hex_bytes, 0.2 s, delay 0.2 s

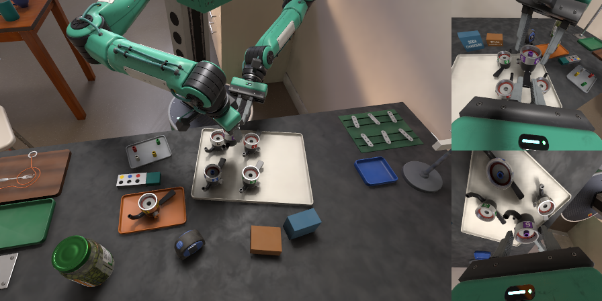R 13 512 468, 27 93 24, -65 -1 76, 60. L 41 538 536, -31 49 -82, -93 0 36, 17. Camera 655, 0 79 61, 100 0 0

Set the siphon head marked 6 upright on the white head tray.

7FF7FA7FC800800800D1B800800800800800800FF0
